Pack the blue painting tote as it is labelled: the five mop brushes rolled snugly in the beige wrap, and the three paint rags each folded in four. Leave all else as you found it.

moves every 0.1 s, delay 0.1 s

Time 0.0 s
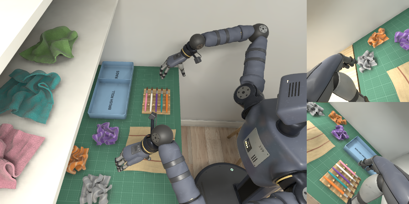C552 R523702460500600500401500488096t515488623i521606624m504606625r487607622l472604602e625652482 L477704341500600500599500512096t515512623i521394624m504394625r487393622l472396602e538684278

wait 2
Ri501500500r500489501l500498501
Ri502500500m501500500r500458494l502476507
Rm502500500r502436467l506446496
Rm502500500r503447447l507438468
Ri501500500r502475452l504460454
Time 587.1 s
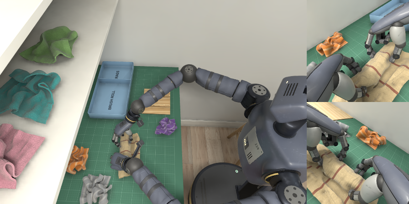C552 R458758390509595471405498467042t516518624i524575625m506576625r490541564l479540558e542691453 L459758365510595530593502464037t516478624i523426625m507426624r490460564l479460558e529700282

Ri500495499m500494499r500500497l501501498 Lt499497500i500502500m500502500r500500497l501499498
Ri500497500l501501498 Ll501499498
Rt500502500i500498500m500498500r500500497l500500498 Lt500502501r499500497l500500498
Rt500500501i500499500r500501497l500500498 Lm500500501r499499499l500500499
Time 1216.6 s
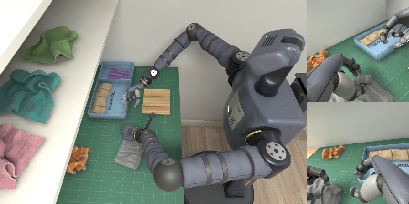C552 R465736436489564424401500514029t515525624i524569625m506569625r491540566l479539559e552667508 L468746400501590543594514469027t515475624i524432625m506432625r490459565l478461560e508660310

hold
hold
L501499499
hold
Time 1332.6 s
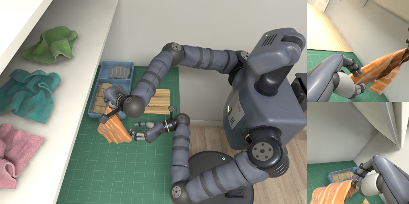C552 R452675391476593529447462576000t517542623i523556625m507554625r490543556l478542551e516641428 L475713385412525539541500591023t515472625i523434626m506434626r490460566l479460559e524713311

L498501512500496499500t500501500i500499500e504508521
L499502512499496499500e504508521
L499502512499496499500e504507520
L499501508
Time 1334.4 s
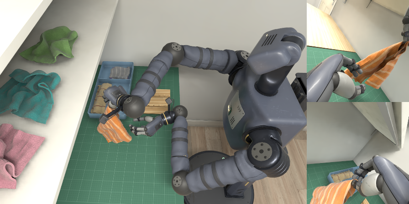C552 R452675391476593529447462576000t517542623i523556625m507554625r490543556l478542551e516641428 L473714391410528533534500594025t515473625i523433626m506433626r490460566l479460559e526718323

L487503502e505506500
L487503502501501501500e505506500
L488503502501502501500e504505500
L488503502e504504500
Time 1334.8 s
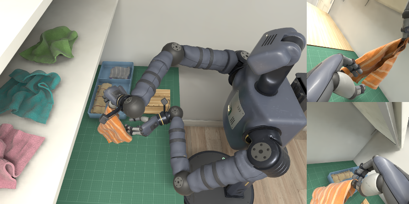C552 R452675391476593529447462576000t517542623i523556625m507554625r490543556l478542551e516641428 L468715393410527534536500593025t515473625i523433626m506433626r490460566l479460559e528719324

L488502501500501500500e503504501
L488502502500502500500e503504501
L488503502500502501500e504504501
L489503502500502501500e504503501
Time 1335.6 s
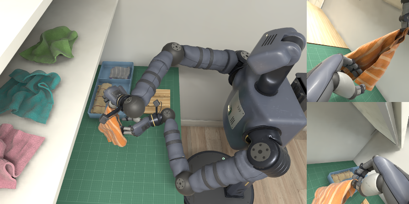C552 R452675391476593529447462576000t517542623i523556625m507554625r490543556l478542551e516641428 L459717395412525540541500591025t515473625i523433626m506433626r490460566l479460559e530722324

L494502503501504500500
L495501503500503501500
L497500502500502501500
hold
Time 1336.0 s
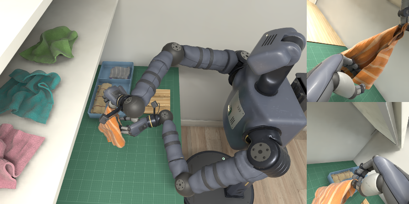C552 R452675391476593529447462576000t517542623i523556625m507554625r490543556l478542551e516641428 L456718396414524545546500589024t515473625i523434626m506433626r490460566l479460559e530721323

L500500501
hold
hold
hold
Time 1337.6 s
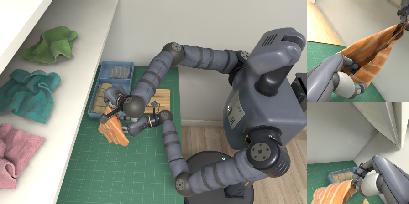C552 R452675391476593529447462576000t517542623i523556625m507554625r490543556l478542551e516641428 L456718397414524545546500589024t515473625i523434626m506433626r490460566l479460559e530721323

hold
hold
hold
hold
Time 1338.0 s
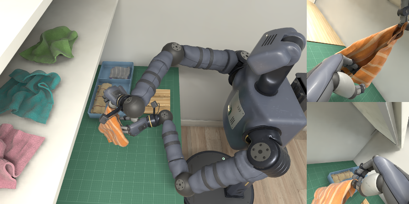C552 R452675391476593529447462576000t517542623i523556625m507554625r490543556l478542551e516641428 L456718397414524545546500589024t515473625i523434626m506433626r490460566l479460559e530721323

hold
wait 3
Lt500494500i500506500m500506500
hold
Li500507500m500506500
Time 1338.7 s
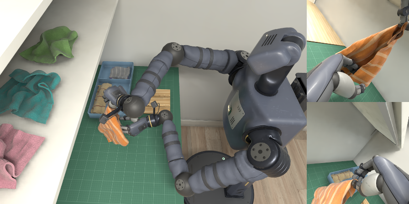C552 R452675391476593529447462576000t517542623i523556625m507554625r490543556l478542551e516641428 L456718397414524545546500589022t515472625i523435626m506434626r490460566l479460559e530721323

Lt500495500i500507500m500506500
Lt500495500i500507500m500506500
Lt500495500i500507500m500506500
Lt500494499i500507499m500506499
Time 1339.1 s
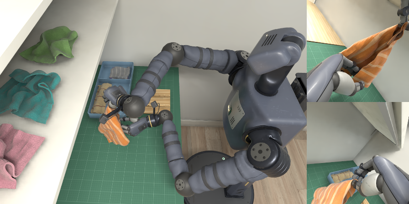C552 R452675391476593529447462576000t517542623i523556625m507554625r490543556l478542551e516641428 L456718397414524545546500589006t515465625i524444626m506442626r490460566l479460559e530721323

Lt500494500i500507499m500506500
Lt500495500i500506499m500506500
Lt500494500m500506500
Li499503499m500503499
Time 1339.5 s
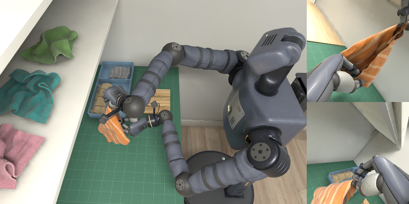C552 R452675391476593529447462576000t517542623i523556625m507554625r490543556l478542551e516641428 L456718397414524545546500589000t515461625i525450626m507448626r490460566l479460559e530721323

Lt501490497i498505499m499505497
Lt501485494i497507497m499507495r500500497l500500498
Lt502482493i497509496m499509495
Lr500500497l501500497
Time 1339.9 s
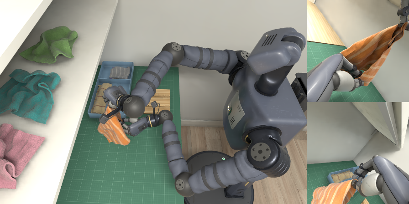C552 R452675391476593529447462576000t517542623i523556625m507554625r490543556l478542551e516641428 L456718397414524545546500589000t514461626i524451625m507449626r490460565l479460559e530721323

Lr500500497
Lr500500497l501500498
Ll500500498
Lr500500497l500500498
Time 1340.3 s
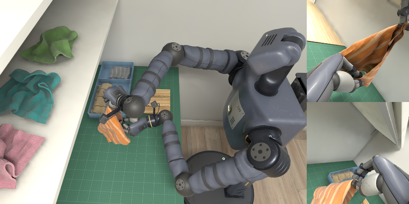C552 R452675391476593529447462576000t517542623i523556625m507554625r490543556l478542551e516641428 L456718397414524545546500589000t514462626i524453624m507450626r490460561l479460556e530721323

Ll500500498
Lr500499497l500499498
Ll500499498
hold
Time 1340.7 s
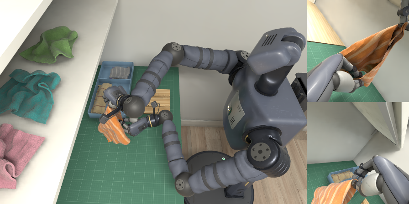C552 R452675391476593529447462576000t517542623i523556625m507554625r490543556l478542551e516641428 L456718397414524545546500589000t514462626i524453624m507450626r490460558l479460553e530721323

Lr499499499l500499499
Ll500499499
Lr500499499
Lr500498499
R501500504499498500500 L500499497499502499500
R502501511499495501500 L500497494497506498500
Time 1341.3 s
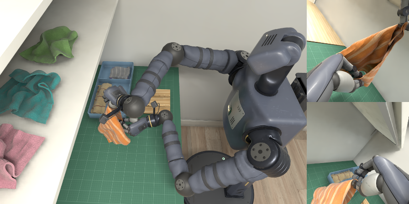C552 R452675391476593529446462576000t517542623i523556625m507554625r490543556l478542551e516641428 L456718397414524545547500588000t514462626i524453624m507450626r490458556l478458551e530721323

R502501516499494501500e500494527 L500496492496508498500
R502500517499494501500e503488526 L501496492496508497500
R503500516499494501500e504488526 L501497492496508497500
R503501516499494501500e503494526 L500496492496508498500
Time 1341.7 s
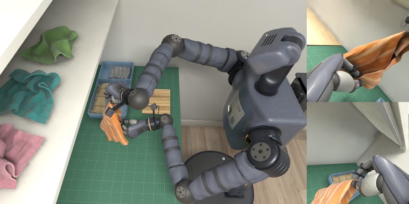C552 R452676397472593525441462571000t517542623i523556625m507554625r490543556l478542551e516638438 L456717394421530553556503583000t514462626i524453624m507450626r490457556l478458551e529720315

R503501516499494501500e503498526 L500496492497508498500
R502501516499494501500e504499526 L500496493497508497500
R502502516498494501500e504500526 L500494492495509497500
R503504516498493501500e505501528 L500493491494511497500
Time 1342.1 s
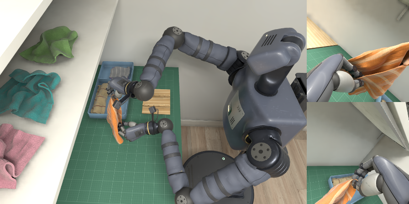C552 R453676404468592521435462566000t517542623i523556625m507554625r490543556l478542551e518636450 L457715391429536560566505575000t514461625i524453624m507450626r490457556l478458551e528717307

R503505516497492501500 L500492491493512497500
R503506516497491501500 L499491491492513497500
R503507515497491500500 L499490491492514496500e495476473
R503507515497491500500 L499489491492514496500e495474474
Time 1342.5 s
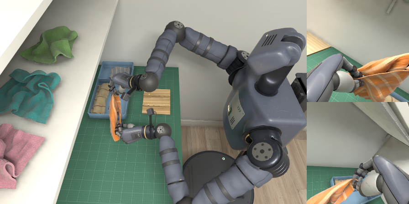C552 R454679411464593513428464559000t517542623i523556625m507554625r490543556l478542551e521637462 L457712387443546568579509561000t514461625i524453624m507450626r490457556l478458551e527710296

R503507514496491501500 L499488491491514497500e497474477
R503509513496491501500 L499488492491514497500e497473479
R503510512495491501500e511516530 L500486492490512498500
R502512510493491501500e511519528 L500485492488511500500
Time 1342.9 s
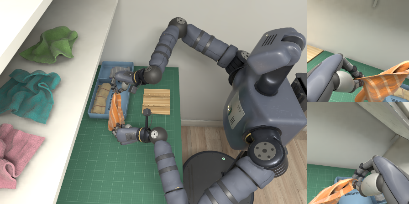C552 R456683416462593503421466550000t517542623i523556625m507554625r490543556l478542551e525640475 L457708384460558571590512542000t514461625i524453624m507450626r490457556l478458551e525699286

R502512508492491502500e512516525 L500484493487511501500
R502512507493491502500e513513523 L500484494487510501500
R502512506493491501500e513513521 L500484494487510501500
R502513505492492501500e514515522 L500484494487510501500
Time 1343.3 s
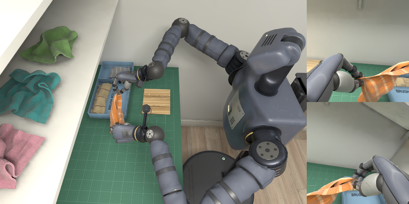C552 R456688419461591488415469543000t517542623i523556625m507553625r490543556l478542551e530647486 L457701381469570564595519524000t514461625i524453624m507450626r490457556l478458551e523687281

R502513504492492501500e514514520 L500484495487510501500
R502513503493491501500e513514517 L500485495487510501500
R501513501493492501500t499509497e511514514 L499484495488509501500
R501514498492494501500e509512511 L499483495488508501500
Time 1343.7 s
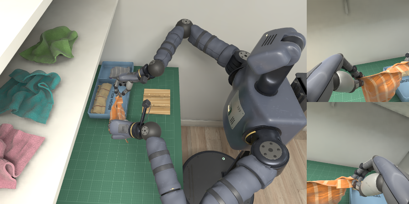C552 R457693419462588472410472535000t517542623i523556625m507553625r490543556l478542551e536654495 L458695378477581553597524505000t513461625i524453624m507450626r490457556l478458551e522677279

R501514495492495501500 L500484496488507502500
R501513493492495500500 L500484497489506502500
R500513492492496500500 L500485498489506501500
R500513492493496500500 L499485498489507501500
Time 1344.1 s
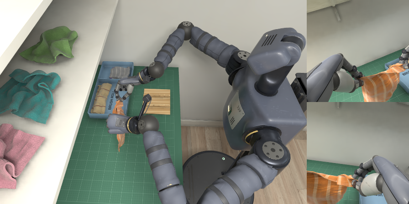C552 R458699416464584459408476530000t518542623i523556625m507553625r490543556l478542551e539659498 L458689376480589541596526491000t513461625i524453624m507450626r490457556l478458551e520668279

R500513491493496501500 L499485498490507501500
R500513491493496501500 L500485497490506502500
R501513491493496500500 L500484497489506502500
R500513492493496500500 L500484498489506501500
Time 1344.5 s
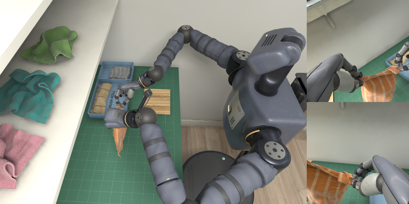C552 R458704411466578448406478527000t518542623i523556625m507553625r490543556l478542551e539664499 L458683375481594528594525477000t513461625i524453624m507450626r490457556l478458551e519662281

R500511495495497500500 L500488499493504501500
hold
hold
hold
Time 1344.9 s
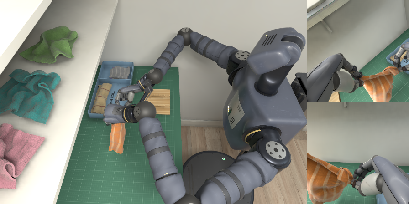C552 R458706409468575441405479524000t520542623i523556625m507553625r490543556l478542551e540668499 L458680375482596520592524470000t514461625i524453625m507450626r490457556l478458551e518657283

hold
hold
hold
hold
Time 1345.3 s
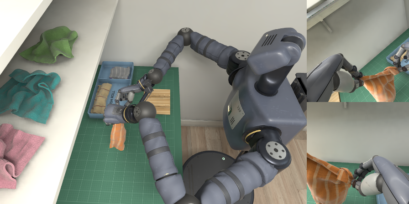C552 R458706408468574441405479524000t520542623i523556625m507553625r490543556l478542551e540668499 L458680375482596520592524470000t514461625i524453625m507450626r490457556l478458551e518657283

hold
hold
hold
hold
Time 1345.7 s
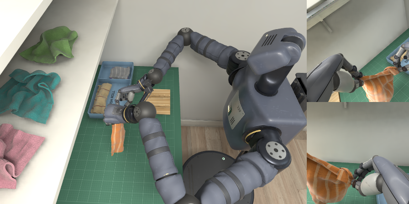C552 R458706408468574441405479524000t520542623i523556625m507553625r490543556l478542551e540668499 L458680375482596520592524470000t514461625i524453625m507450626r490457556l478458551e518657283

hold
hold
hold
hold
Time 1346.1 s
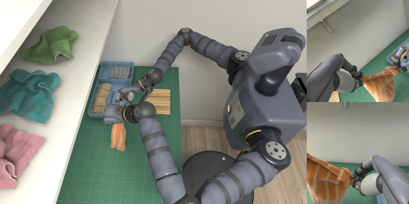C552 R458706408468574441405479524000t520542623i523556625m507553625r490543556l478542551e540668499 L458680375482596520592524470000t514461625i524453625m507450626r490457556l478458551e518657283

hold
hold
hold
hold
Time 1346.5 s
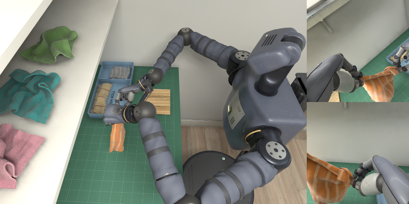C552 R458706408468574441405479524000t520542623i523556625m507553625r490543556l478542551e540668499 L458680375482596520592524470000t514461625i524453625m507450626r490457556l478458551e518657283

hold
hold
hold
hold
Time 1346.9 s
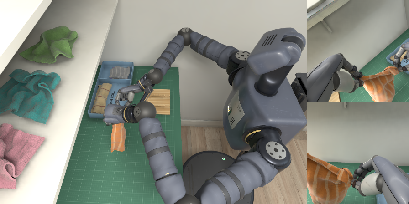C552 R458706408468574441405479524000t520542623i523556625m507553625r490543556l478542551e540668499 L458680375482596520592524470000t514461625i524453625m507450626r490457556l478458551e518657283

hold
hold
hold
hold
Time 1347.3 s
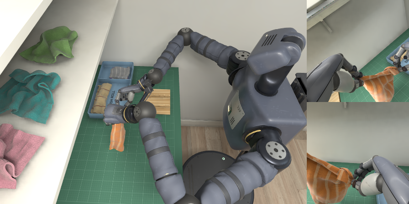C552 R458706408468574441405479524000t520542623i523556625m507553625r490543556l478542551e540668499 L458680375482596520592524470000t514461625i524453625m507450626r490457556l478458551e518657283

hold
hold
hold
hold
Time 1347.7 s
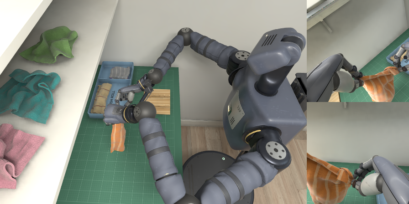C552 R458706408468574441405479524000t520542623i523556625m507553625r490543556l478542551e540668499 L458680375482596520592524470000t514461625i524453625m507450626r490457556l478458551e518657283

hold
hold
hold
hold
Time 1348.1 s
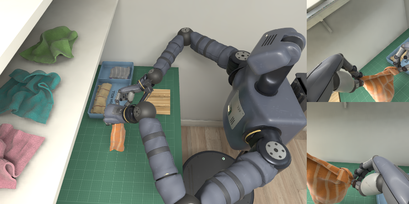C552 R458706408468574441405479524000t520542623i523556625m507553625r490543556l478542551e540668499 L458680375482596520592524470000t514461625i524453625m507450626r490457556l478458551e518657283

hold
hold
Rt497508497m499496498r500500501l500500501
R499502502t496503499i500497499m499499499r500498503l501498502
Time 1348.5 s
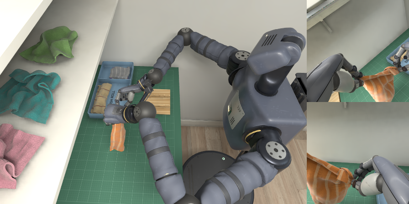C552 R458706408468574441405479524000t520542623i523556625m507553625r490543556l478542551e540668499 L458680375482596520592524470000t514461625i524453625m507450626r490457556l478458551e518657283

Rt496495501i500501500m500505500r500499505l501497504
R499501501t496492501i500503500m500506500r500498505l501498508
Rt497492501r500499504
Rm500503501r500500502l500500504
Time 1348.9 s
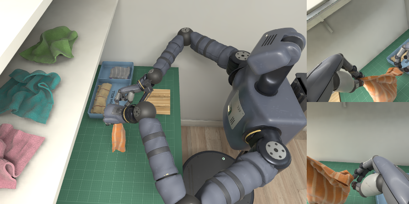C552 R458707409468575442405479525006t516537624i523558625m506558625r490541561l479539557e540668499 L457679374481596521592524471000t513461625i524453625m507450626r490457556l478458551e518657283

Rt499496500i500503500m500504500r500500502l500500502 L500500500
R500499499m500503500r500500502
Rt500498500
Rr500500502
